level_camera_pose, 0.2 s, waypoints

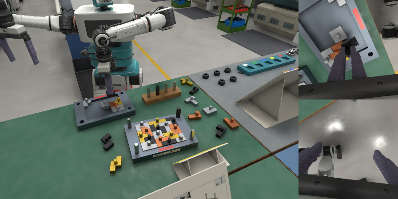R -623 419 841, 0 100 0, -97 -1 24, 128. L -198 539 741, 0 100 0, -5 0 100, 13. Base. Camera 638, -1 63 78, 100 2 0
R344605460500600500403499524128 L450635435500600500495500600013 B500500500

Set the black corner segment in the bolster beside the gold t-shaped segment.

L450639435500600500496500600000
